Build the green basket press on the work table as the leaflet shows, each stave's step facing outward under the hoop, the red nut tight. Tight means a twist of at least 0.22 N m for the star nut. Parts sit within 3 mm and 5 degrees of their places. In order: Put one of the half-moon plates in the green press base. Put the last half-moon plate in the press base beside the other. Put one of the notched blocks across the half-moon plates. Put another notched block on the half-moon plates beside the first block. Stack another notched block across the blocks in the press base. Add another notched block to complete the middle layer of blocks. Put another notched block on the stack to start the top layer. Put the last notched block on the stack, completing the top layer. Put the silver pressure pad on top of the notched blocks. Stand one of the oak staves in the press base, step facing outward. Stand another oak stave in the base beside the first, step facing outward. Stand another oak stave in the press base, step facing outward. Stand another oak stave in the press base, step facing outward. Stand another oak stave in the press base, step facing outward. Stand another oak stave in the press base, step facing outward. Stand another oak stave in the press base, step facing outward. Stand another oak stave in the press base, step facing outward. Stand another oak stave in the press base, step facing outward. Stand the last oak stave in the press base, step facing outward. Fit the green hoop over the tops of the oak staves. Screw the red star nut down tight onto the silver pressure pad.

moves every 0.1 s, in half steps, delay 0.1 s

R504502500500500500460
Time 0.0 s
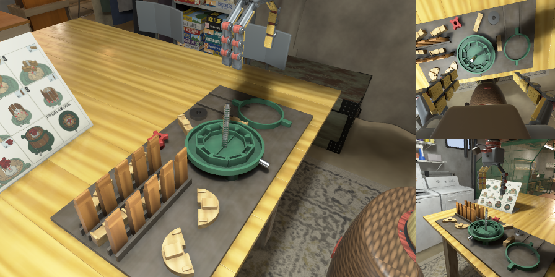C540 R529571401501600500565499576132e606476337

R501502496500498500460
R499500491500496500460
R493502476500490500500
R482504452499480502500
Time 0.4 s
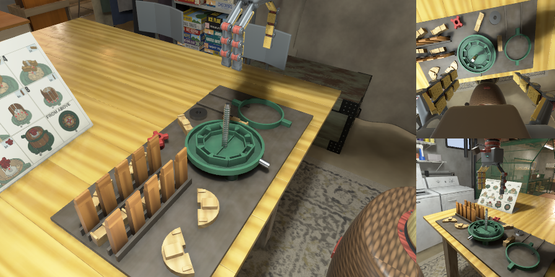C540 R528571400501600500563499578132e606476336

R469520425499470502460
R459542402500460500460
R454572389500454500460
R451594386499452502460
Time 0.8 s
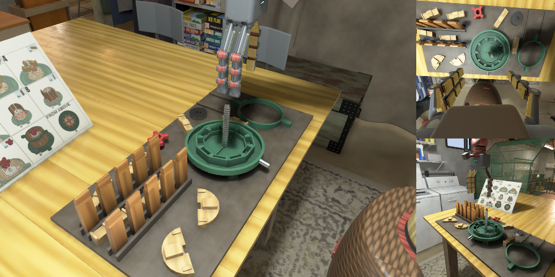C540 R520577382501600501541499591104e606476333

R453606391497454501460
R457610397497456503460
R465610411497462503460
R474608429497470503466
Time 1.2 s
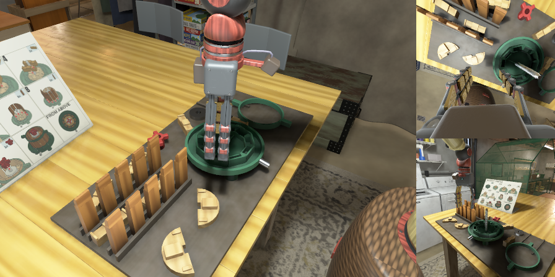C540 R510600359501600501509499600067e597479332

R484600455499480504500
R494588478499490504500
R501570492
R503552499
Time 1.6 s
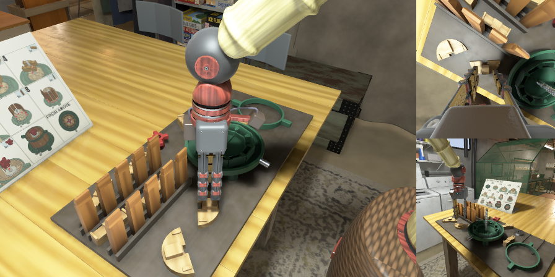C540 R506620351501600500496500600038e585484332

R504532500
R503516499
hold
hold
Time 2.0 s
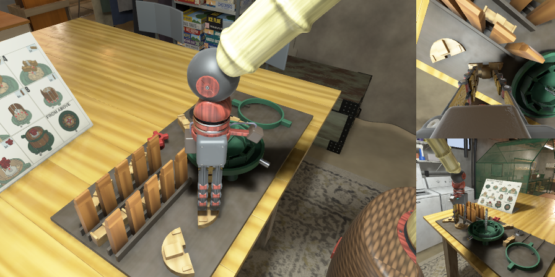C540 R506626350500600500496500600038e581486333

R504502501
hold
R504502501
R506502502
hold
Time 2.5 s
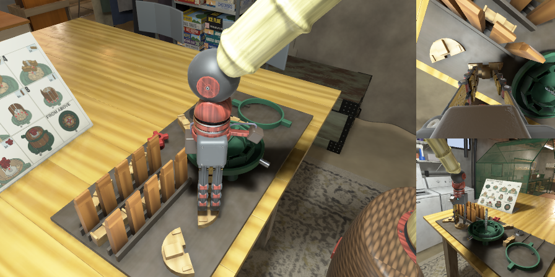C540 R506626350500600500496500600038e581487333

hold
hold
R504506501500498500500
R504510501
R502516501
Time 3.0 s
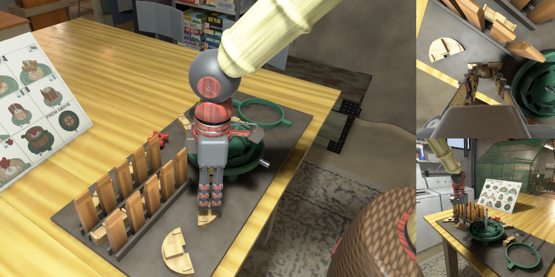C540 R507627351500600500495500600038e581487333

R502522501500500500478
R504520500
R504510500
hold
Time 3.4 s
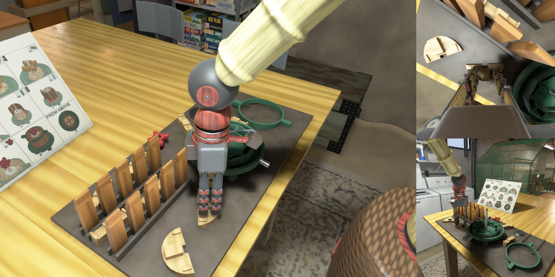C540 R507631351501600500495500600037e578488334

hold
R502502501
hold
hold
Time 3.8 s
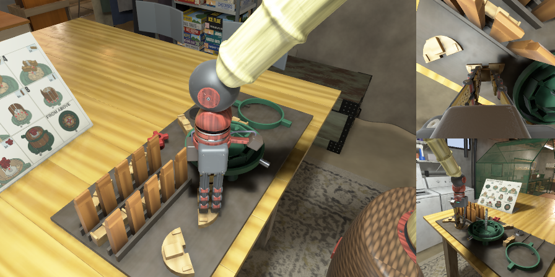C540 R507631351500600500495500600024e578488334

R502502501500500500490
hold
hold
R503494499
R504482500
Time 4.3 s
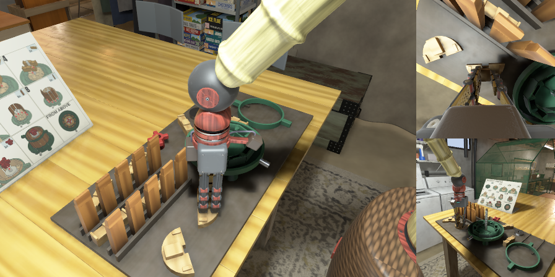C540 R507631351501600500495500600024e578488334

R509454504500502500500
R520432508500506500500
R542424523500516500500
R564432540500526500500
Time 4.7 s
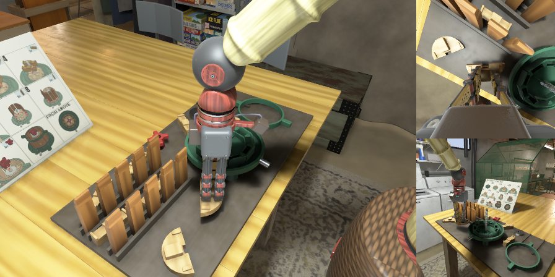C540 R509620352500600500499500600023e585485332

R575456566500536500500
R575482588501544498500
R554498603500548496500
R533502608501546496500
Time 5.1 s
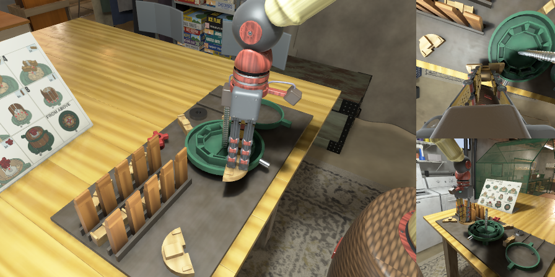C540 R524611367499600499527501596023e599480333

R514504600503538497500
R504502583503530499500
R500502554503520499500
R501502530502512501500
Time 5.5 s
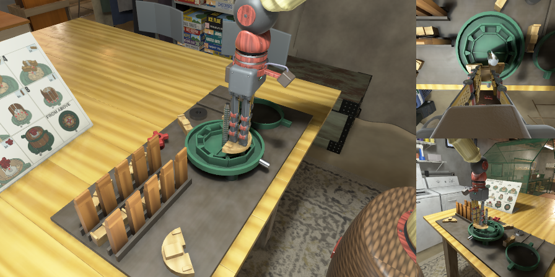C540 R526612387501600499551501586023e596481340

R502504512
R503504503
R502510501
R501514503
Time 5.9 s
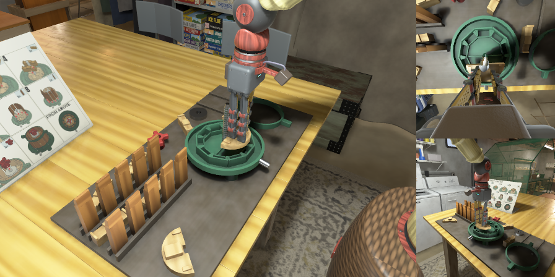C540 R526612389501600500554500584023e595482342

R501510503
hold
R504502500
hold
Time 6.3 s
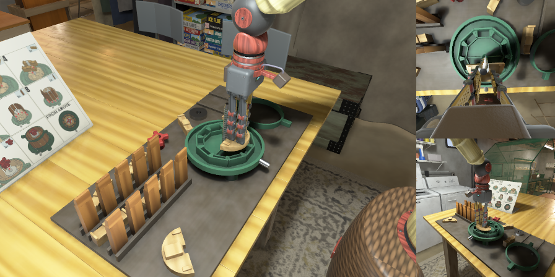C540 R525614389501600500554500584023e594482342

hold
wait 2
R503500499
hold
R503500499
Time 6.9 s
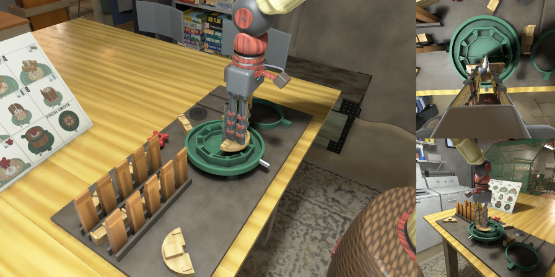C540 R525614389501600500554500584023e594482342

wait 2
R499502502
R496504505
R493510508
R491516507
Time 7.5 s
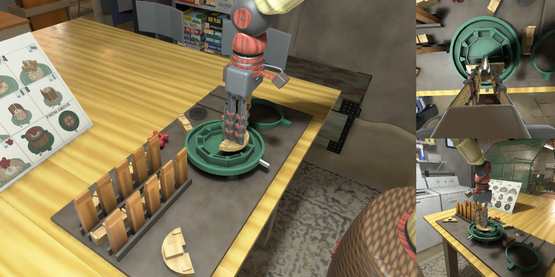C540 R524614390501600500554500584023e593483343

R493520506
R497520503502500501500
R502516501
R504510500
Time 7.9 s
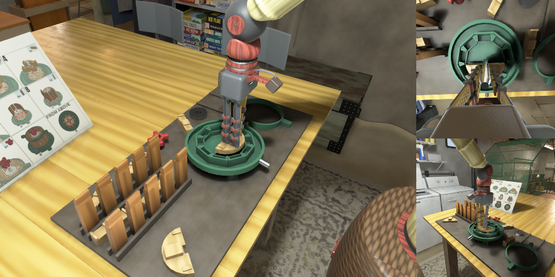C540 R522618391501600500554500584023e590484345

R504508500
R505508498
R504510500
R504510500
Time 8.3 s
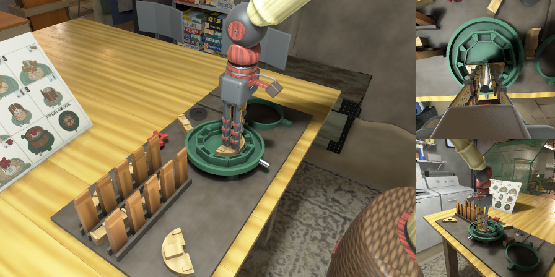C540 R523620391501600500554499584023e589485345

R502508501
R502506501
hold
hold
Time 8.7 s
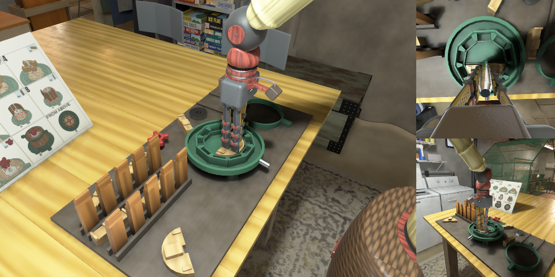C540 R523622391501600500554499584023e588485346

hold
R502502501
R502504501500500500513
hold
hold
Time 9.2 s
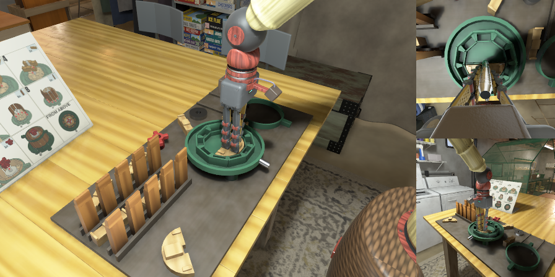C540 R523622391501600500554499584023e588486346

hold
hold
hold
hold
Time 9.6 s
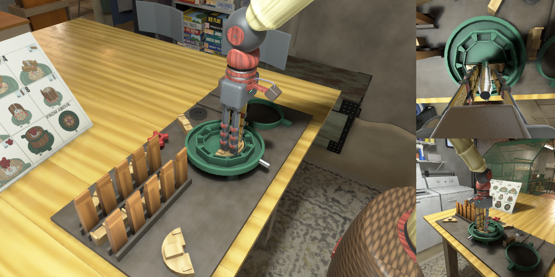C540 R523622391501600500554499584037e588486346

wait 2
R504490500
R504480500
R502468494500498500500
R503466482500494500500
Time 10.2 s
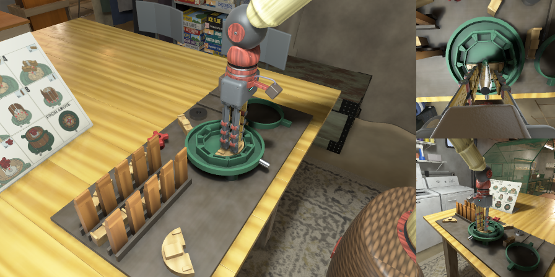C540 R523620391501600500554499584037e589485345

R501478455500486500500
R495494425500476500500
R488500396498468499500
R479500380498460499500
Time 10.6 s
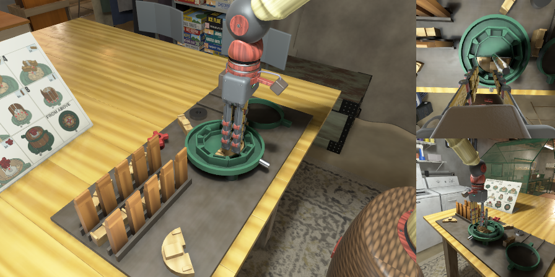C540 R522615381501600501545499589037e593482339

R468502375498456499500
R458502378497456501500
R449502385497456501500
R438502389497456501500
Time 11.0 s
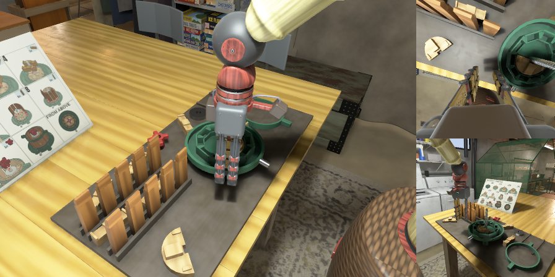C540 R515615355501600501515498599037e593482331

R430502395497456501500
R425502401496458500500
R431500419496464500500
R442504440497472501500
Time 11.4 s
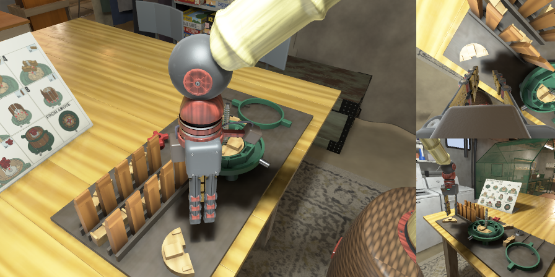C540 R502615335501600502486498599037e583484325

R463516464497482503500
R480532481497490503500
R494544493
R500548500
